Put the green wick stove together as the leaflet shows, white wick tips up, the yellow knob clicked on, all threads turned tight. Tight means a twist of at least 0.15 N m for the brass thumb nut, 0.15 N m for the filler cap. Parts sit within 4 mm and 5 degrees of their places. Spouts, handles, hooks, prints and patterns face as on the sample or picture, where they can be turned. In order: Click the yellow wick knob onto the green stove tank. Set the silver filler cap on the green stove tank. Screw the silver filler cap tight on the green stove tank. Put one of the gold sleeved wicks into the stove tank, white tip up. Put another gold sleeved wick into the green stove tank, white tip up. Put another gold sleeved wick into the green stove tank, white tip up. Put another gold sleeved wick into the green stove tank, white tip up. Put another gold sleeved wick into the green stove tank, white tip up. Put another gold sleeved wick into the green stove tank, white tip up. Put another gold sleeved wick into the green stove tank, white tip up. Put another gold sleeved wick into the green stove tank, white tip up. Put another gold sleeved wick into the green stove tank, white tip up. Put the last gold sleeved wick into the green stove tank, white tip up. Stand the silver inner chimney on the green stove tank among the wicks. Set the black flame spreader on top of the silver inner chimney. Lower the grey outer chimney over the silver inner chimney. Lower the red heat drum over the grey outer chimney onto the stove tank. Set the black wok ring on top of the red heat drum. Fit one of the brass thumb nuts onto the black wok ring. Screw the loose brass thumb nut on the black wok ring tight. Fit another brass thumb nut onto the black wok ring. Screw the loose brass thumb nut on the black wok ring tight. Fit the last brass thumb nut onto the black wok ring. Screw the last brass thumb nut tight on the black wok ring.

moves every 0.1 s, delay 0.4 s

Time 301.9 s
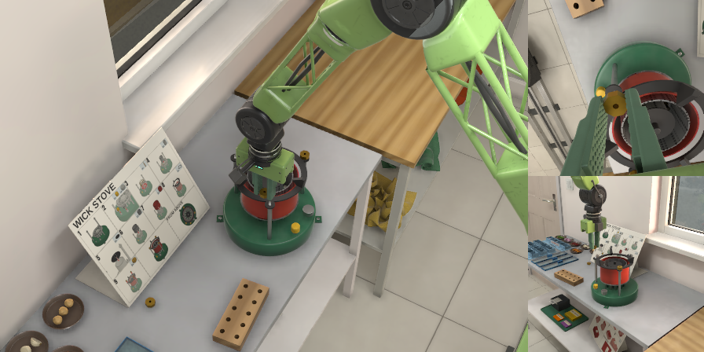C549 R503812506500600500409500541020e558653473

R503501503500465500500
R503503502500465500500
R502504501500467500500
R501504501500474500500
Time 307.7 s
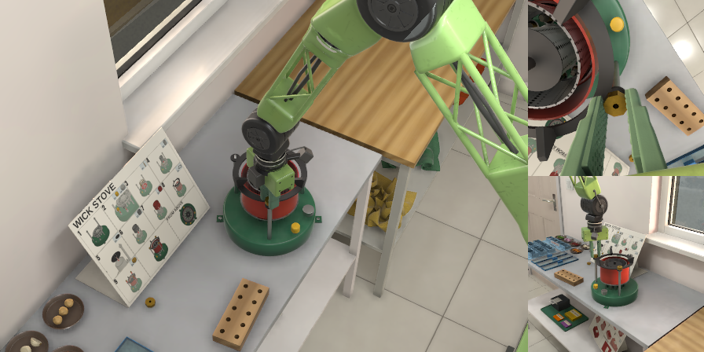C549 R506821508500600500551500414020e555658478

R500500500500510500509
hold
hold
R500500500500499500500
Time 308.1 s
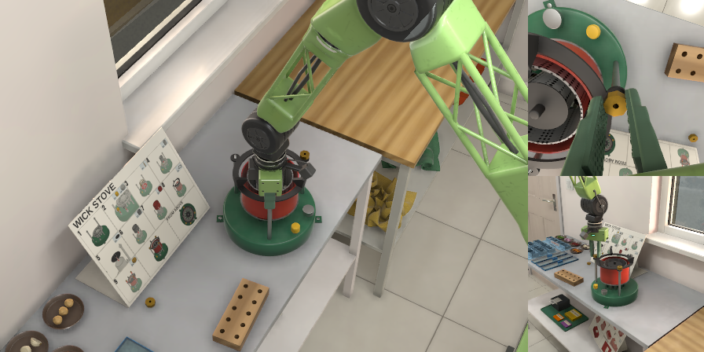C549 R505821508500600500497500400020e555658478

R500500500500486500500
R500500500500469500500
R500500500500460500500
R500500500500459500500
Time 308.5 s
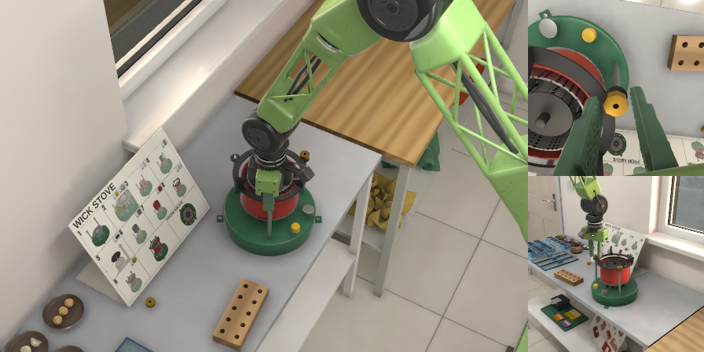C549 R505821508500600500488500401029e555658478

R500500500500459500500
R500500500500458500500
R500500500500458500500
R500500500500458500500
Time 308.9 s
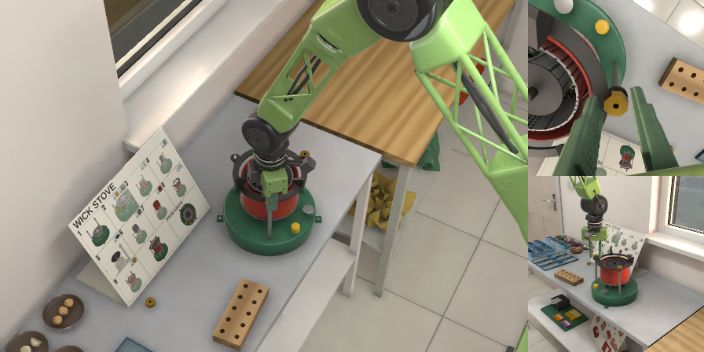C549 R505821508500600500532500405029e555658478

R500500500500458500500
R500500500500458500500
R500500500500458500500
R500500500500458500500
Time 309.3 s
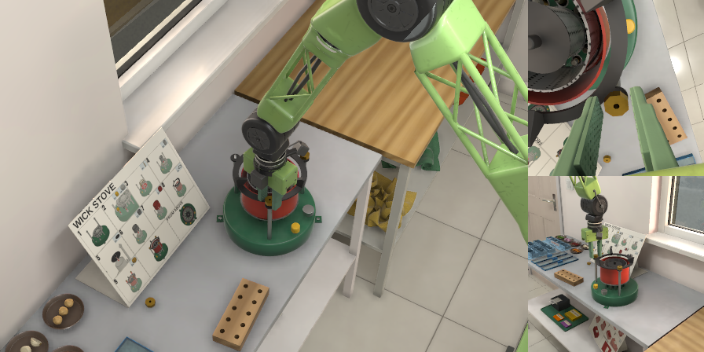C549 R505821508500600500581500441029e554658478

R500500500500459500500
R500500500500459500500
R500500500500458500500
R500500500500458500500
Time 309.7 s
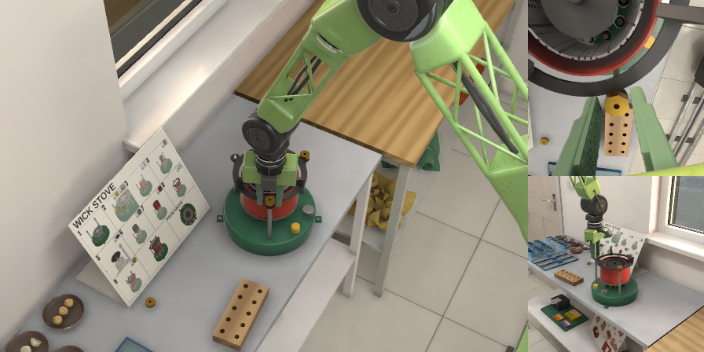C549 R505821508500600500600500499029e555658478

R500500500500458500500
R500500500500458500500
R500500500500458500500
R500500501500458500500
